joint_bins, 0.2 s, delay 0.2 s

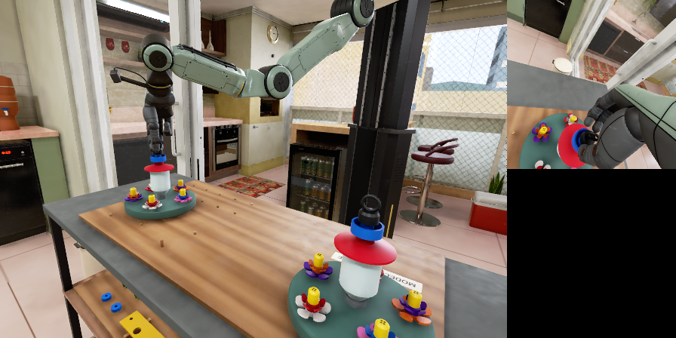R joints -11 46 59 -31 -108 91, 749 28 206, 0 13 -99, 1 -99 -13, 33, tips 20 30 149, 31 82 150, 9 82 150, -13 48 80. Torso joints 816. Base. Camera 725 826 345, -33 -91 -26, -94 33 3

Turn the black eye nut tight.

134 127 134 143 131 109 71 128 128 128 128 128 128 128 128 128 128 128 128 128 128 128 128
